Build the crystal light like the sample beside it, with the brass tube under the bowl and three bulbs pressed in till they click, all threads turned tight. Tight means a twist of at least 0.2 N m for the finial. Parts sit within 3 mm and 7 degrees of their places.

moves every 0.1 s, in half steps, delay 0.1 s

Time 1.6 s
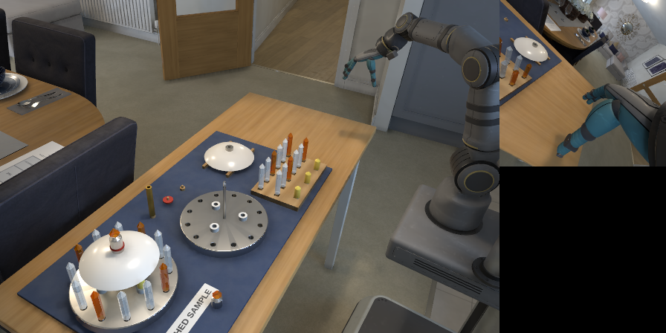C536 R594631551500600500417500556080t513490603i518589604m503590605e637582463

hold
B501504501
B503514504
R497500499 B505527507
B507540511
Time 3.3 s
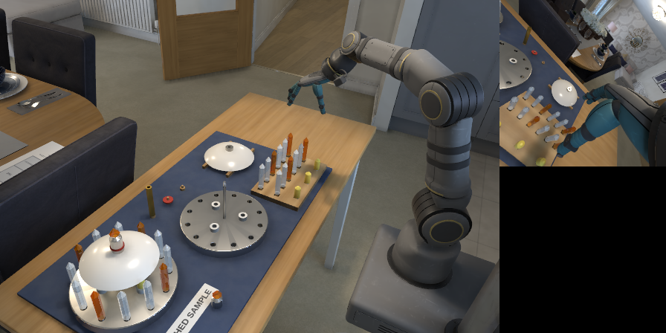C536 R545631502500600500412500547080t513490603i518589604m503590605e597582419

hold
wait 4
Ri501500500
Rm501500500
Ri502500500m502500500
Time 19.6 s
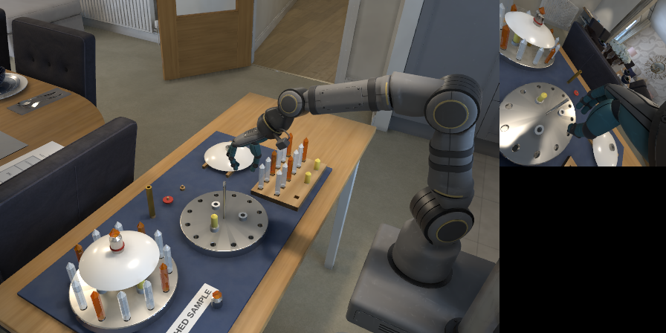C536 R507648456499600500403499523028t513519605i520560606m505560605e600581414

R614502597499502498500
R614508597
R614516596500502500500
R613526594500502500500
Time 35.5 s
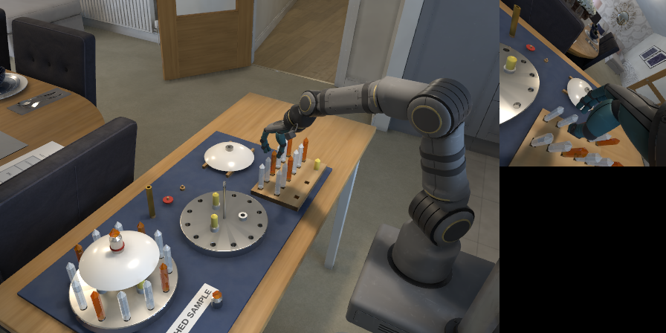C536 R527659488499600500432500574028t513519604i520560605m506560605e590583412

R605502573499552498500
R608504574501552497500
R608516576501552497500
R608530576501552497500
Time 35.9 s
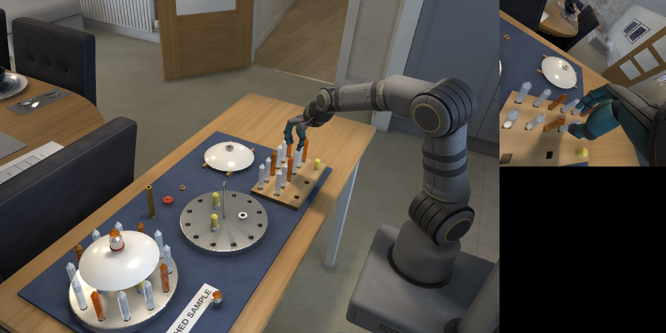C536 R541659498499600500452500588028t513519604i520560605m506560605e590583412

R599558569500550500500
R585584560500546500500
R561608543500540500500
R538616526500530500500
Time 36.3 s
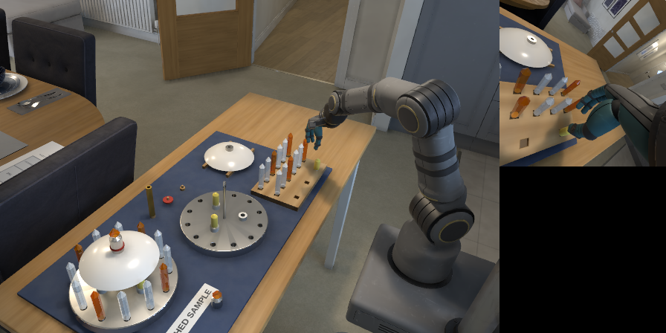C536 R558668509499600500480500598028t513519604i520560605m506560605e582587417

R520602512500520500500
R508576505
R504546500
R501524502
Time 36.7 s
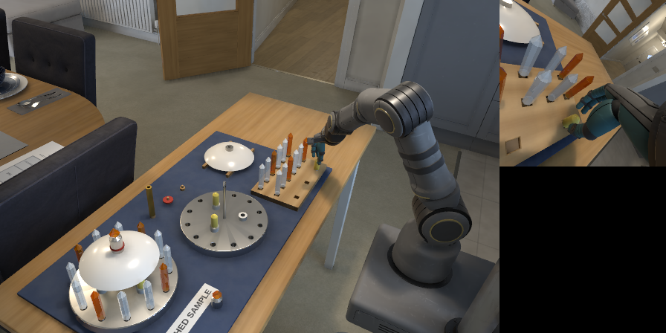C536 R562683512499600500491500600028t513519604i520560605m506560605e577590424

hold
hold
hold
hold
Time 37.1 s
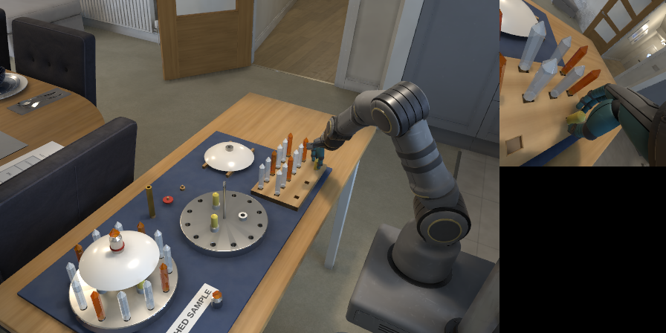C536 R562685512499600500491500600028t513519604i520560605m506560605e576591425

R499498498t500503500i500496500m500497500
Rt500505500i500495500m500495500
Ri500495500
R499500498t500504500i500494500m500495500
Rt500504500i500494500m500495500
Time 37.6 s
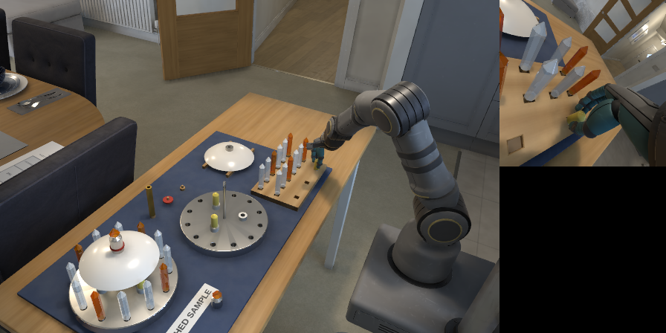C536 R562685512499600500491500600019t513523604i520555605m506555605e577591424

R500498500t500504500i500494500m500495500
R500482500t500504500i500494500m500495500
R499462498t500501500i500498500m500499500
R495430491500498500500t500506498i499498498m500498498e501490452
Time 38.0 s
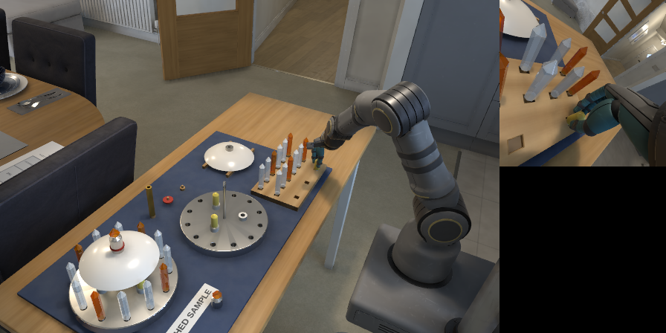C536 R562683511499600500491500600013t513524605i521549606m506551606e577590423

R485404478500496500500t501511497i499496498m499497498e506486431
R469392454e510486408
R456394429500494500500i499495498m500495498e515490394
R443412406499494498500e511500382
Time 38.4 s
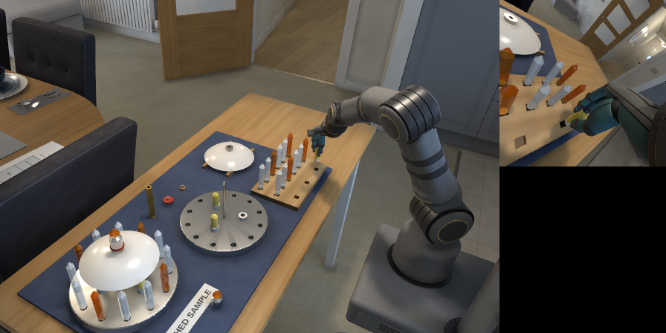C536 R559670507499600500489500599011t513527604i520549605m505551605e577588415

R431430392499492498500
R423450382499492498500
R416464380500492500500
R409478381500492500500
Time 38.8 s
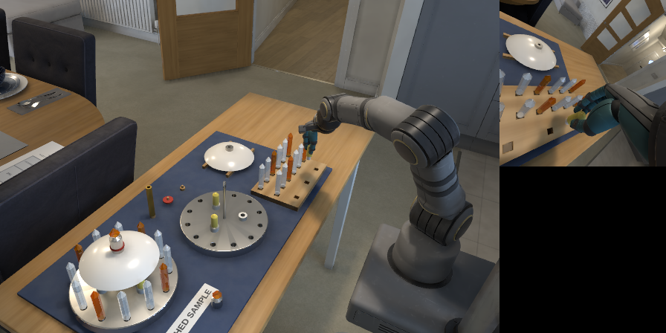C536 R549659491500600500485500599011t513526604i520549605m506551605e579589397

R404488383500492500500
R397496387500492500500
R392504391500492500500
R388512397498492501500
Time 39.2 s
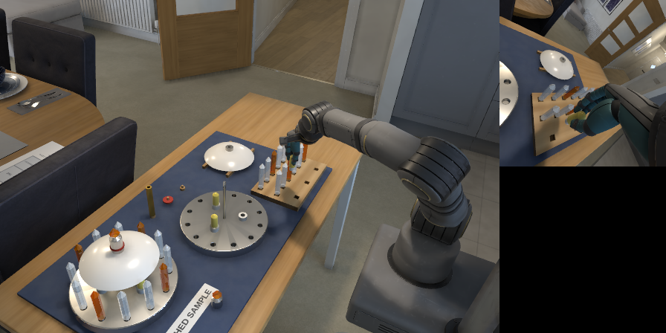C536 R534657473500600501481499598011t513526604i520549605m506551605e578595381

R384518403498492501500
R384530410498492501500
R386544415499492498500
R399564427
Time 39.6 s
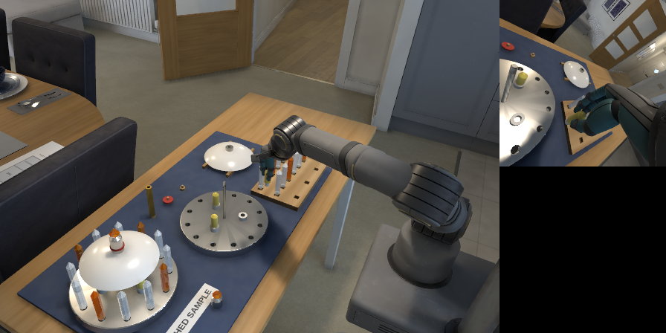C536 R513661456500600501477499597010t513526604i520548605m506551605e574604373

R416580442498494501500
R445580463i499497500m499495498
R469568480
R486544492
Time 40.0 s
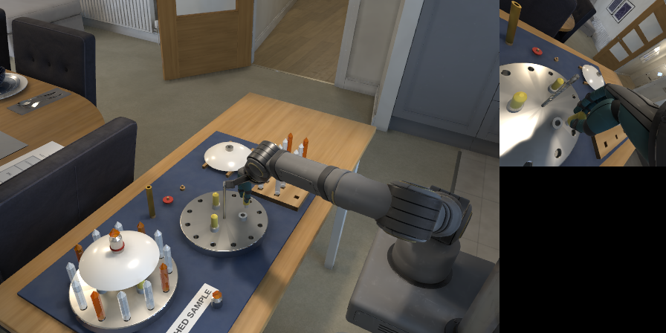C536 R503673449501600500475500597010t513526604i520548605m505551605e568611372

R496524500
R499510503
hold
hold
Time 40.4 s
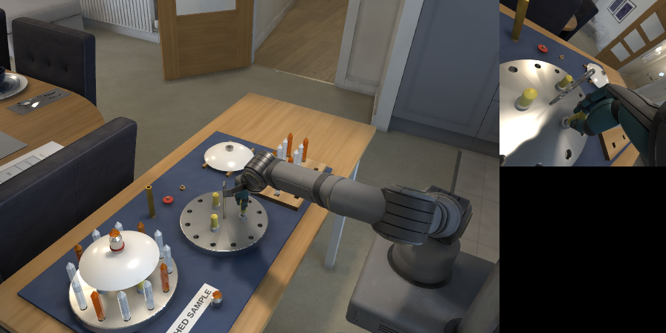C536 R502676448500600500474500597010t513526604i520548605m505551605e568612372

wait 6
R502500506499500503500
R503502507497500510500t500510497
R504504509498500511500
R502508506
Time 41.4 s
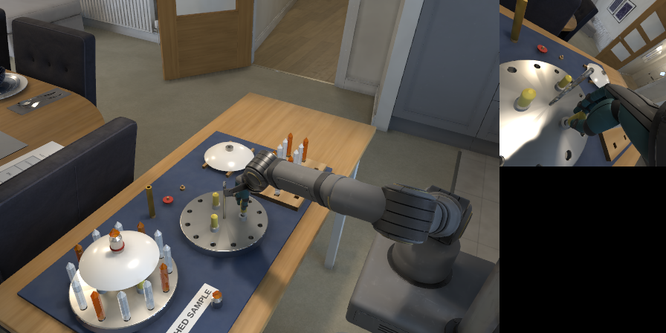C536 R502676449497600499474500597010t513527604i520548606m505551605e568611372

R501510504
R501512502
R501514502
R501516502
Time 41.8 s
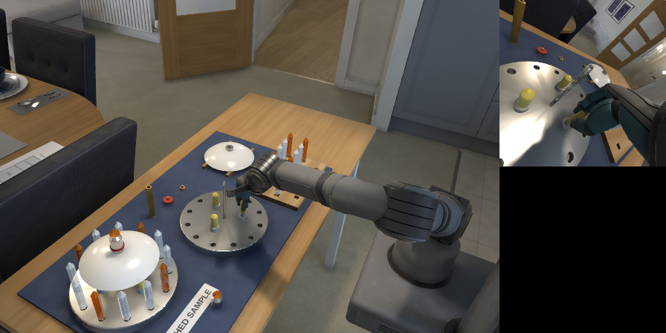C536 R502677449495600499474499597010t513527604i520548606m505551605e568611372

R501498502
Rt499509498
hold
hold
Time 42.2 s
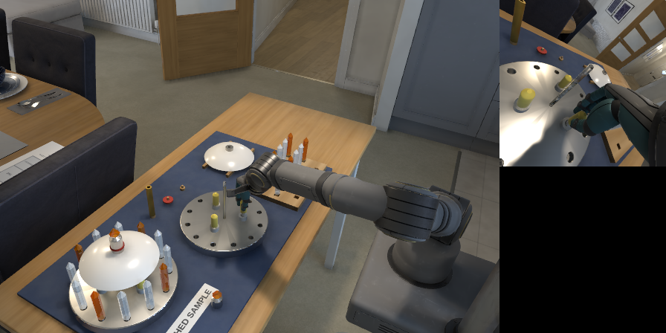C536 R502677449495600499474499597010t513527604i520548606m505552605e568611372

hold
hold
R501496504498500501500
R501492504496500501500
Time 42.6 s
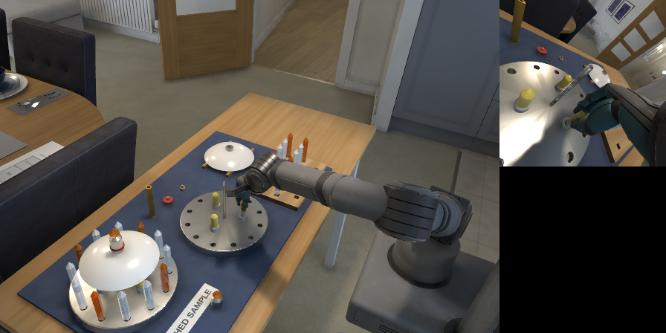C536 R502677449495600499474500597010t512527605i520548606m505552605e568611372

hold
hold
R499496503
hold
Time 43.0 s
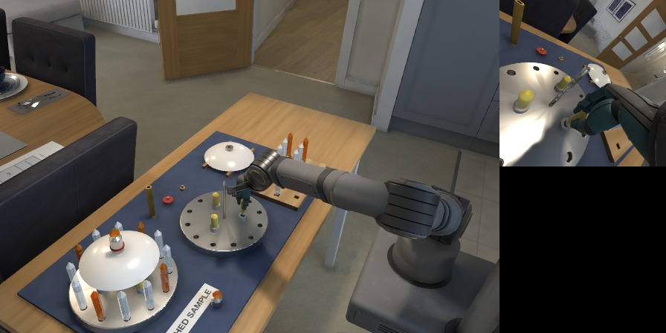C536 R502676449494600498474501597010t512527605i520548606m505552605e569609373

hold
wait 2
R499500498506500498500
R497500497509500496500
R496500495509498496500
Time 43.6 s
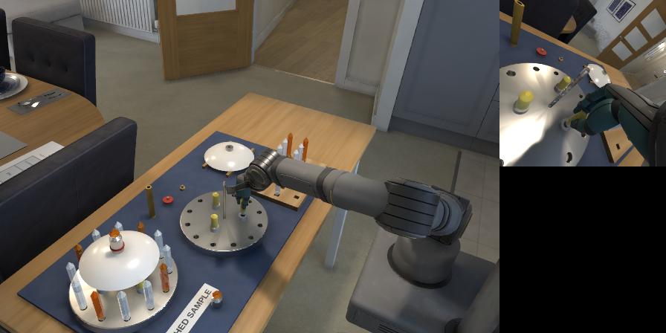C536 R502676449494600498474500597010t512527605i520548606m505552605e569610373

R497502499
R500506500
R501510502
R501512502
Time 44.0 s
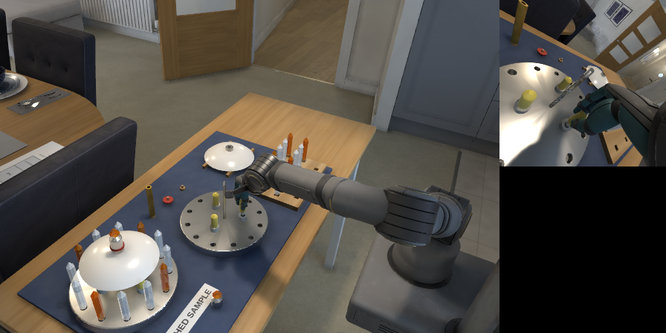C536 R502676449496600502474497596010t512527605i520548606m505552605e569612371

R501512502
R501512502
R501512502
R501510502
